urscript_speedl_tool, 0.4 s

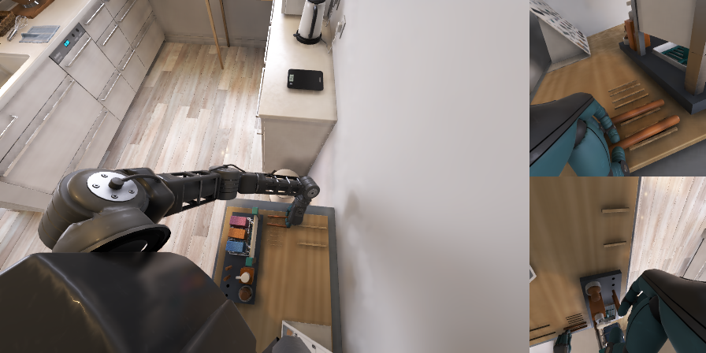R -106 628 -323, 54 18 82, -56 81 19, 9, tips 18 30 107, 18 64 108, 7 44 74, -10 40 66. L 107 876 150, -26 96 6, 8 -4 100, 0, tips 18 -35 106, 19 -57 108, 6 -44 63, -10 -42 57. Base. Camera 887, 0 92 39, 100 0 0

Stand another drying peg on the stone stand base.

speedl(in_tool([0.000, 0.000, 0.000, 0.00, 0.00, 0.00]), a=5) # right
rq_move(230) # right
set_thumb([0.000, 0.000, 0.000]) # right
set_index([0.000, 0.000, 0.000]) # right
set_middle([0.000, 0.000, 0.000]) # right
set_ring([0.000, 0.000, 0.000]) # right
speedl(in_tool([0.008, 0.001, -0.025, 0.00, 0.00, 0.00]), a=5) # left
rq_move(255) # left
set_thumb([0.000, 0.000, 0.000]) # left
set_index([0.000, 0.000, 0.000]) # left
set_middle([0.000, -0.003, -0.001]) # left
set_ring([0.000, -0.003, -0.003]) # left
set_base([0.000, 0.000, 0.000])
